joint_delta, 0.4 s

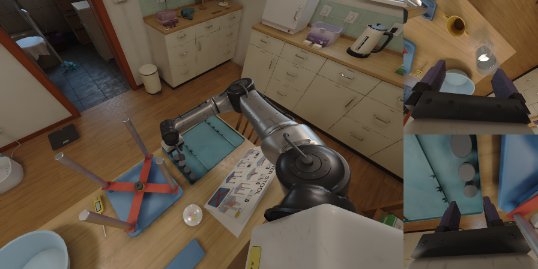R joints 59 61 -88 97 71 -67 66, 465 -378 111, 0 0 -100, 43 90 0, 48. L joints 66 75 -72 133 82 -90 58, 360 330 310, 0 0 -100, 0 100 0, 94. Torso joints 550. Base. Camera 188 -67 809, 22 -54 -81, -92 -38 0

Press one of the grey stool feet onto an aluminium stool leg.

R460467494443480544492503 B500500500
